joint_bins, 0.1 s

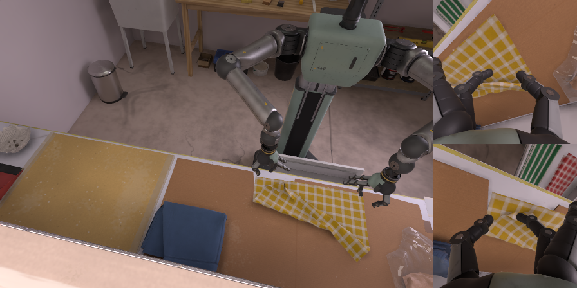R joints 95 41 -109 99 -69 1 31, 549 -216 933, 6 6 -100, -44 90 3, 41, tips 0 -30 145, 23 103 129, 0 29 146, -23 102 130. L joints 98 37 -108 90 -71 3 15, 603 211 967, 11 -5 -99, 62 79 2, 42, tips 0 31 145, 23 -102 129, 0 -29 147, -23 -102 129. Torso joints 787. Base. Camera 1230 -285 1979, -59 -14 -79, -23 97 1

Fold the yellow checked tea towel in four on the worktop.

128 125 127 124 126 129 127 84 128 128 128 128 128 128 128 128 128 128 128 128 127 129 126 132 128 128 140 85 128 128 128 128 128 128 128 128 128 128 128 128 126 128 128 128
